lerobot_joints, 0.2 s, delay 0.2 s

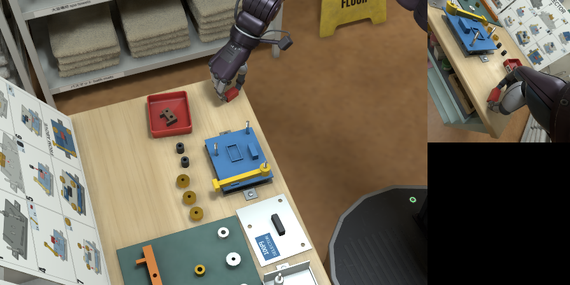R joints 104 80 -113 118 75 -46 22, 456 -282 868, 0 0 -100, 93 36 0, 16, tips 13 19 104, 13 59 105, 5 36 59, -8 34 53, -18 33 48. Torso joints 568. Base. Camera 766 552 1923, -18 -56 -81, -94 34 -3
{"j1.pos": 104.4, "j2.pos": 80.2, "j3.pos": -112.8, "j4.pos": 118.1, "j5.pos": 74.7, "j6.pos": -46.4, "j7.pos": 22.5, "grip.pos": 20, "thumb_x.pos": 12.9, "thumb_y.pos": 19.4, "thumb_z.pos": 104.1, "index_x.pos": 13.5, "index_y.pos": 59.2, "index_z.pos": 105.0, "middle_x.pos": 5.2, "middle_y.pos": 36.4, "middle_z.pos": 59.4, "ring_x.pos": -8.2, "ring_y.pos": 33.7, "ring_z.pos": 53.0, "little_x.pos": -17.5, "little_y.pos": 32.8, "little_z.pos": 48.2, "t1.pos": 567.9, "forward.pos": 0.0, "left.pos": 0.0, "turn_left.pos": 0.0}

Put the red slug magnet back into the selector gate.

{"j1.pos": 115.1, "j2.pos": 78.6, "j3.pos": -111.3, "j4.pos": 116.8, "j5.pos": 87.1, "j6.pos": -54.8, "j7.pos": 14.7, "grip.pos": 1, "thumb_x.pos": 13.7, "thumb_y.pos": 30.3, "thumb_z.pos": 101.6, "index_x.pos": 14.7, "index_y.pos": 48.0, "index_z.pos": 102.4, "middle_x.pos": 5.2, "middle_y.pos": 36.4, "middle_z.pos": 56.7, "ring_x.pos": -8.2, "ring_y.pos": 33.7, "ring_z.pos": 51.0, "little_x.pos": -17.3, "little_y.pos": 32.8, "little_z.pos": 45.5, "t1.pos": 568.2, "forward.pos": -0.2, "left.pos": 0.0, "turn_left.pos": 0.0}
